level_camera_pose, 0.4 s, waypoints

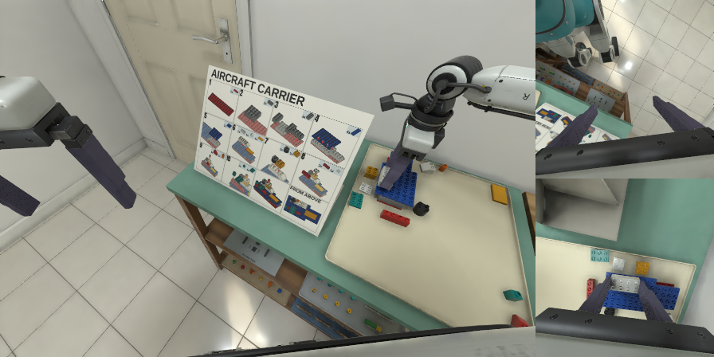R 325 431 372, 0 100 0, 48 0 88, 62. L -274 254 169, 0 100 0, -100 0 -9, 128. Base. Camera 498, 0 77 64, 100 0 0
R581608343500600500548500588062 L432564292500600500400500491128 B500500500

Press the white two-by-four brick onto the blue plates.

R581609343500600500548500588052
